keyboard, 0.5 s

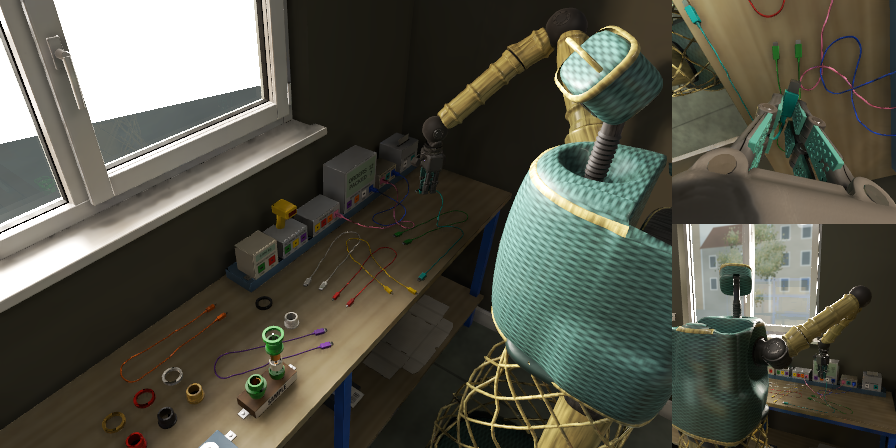R 342 953 1523, 0 100 -1, -23 1 97, 15. Camera 1162, 0 59 81, 100 -1 0

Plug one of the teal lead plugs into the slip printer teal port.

> d41 w126 e14 x15
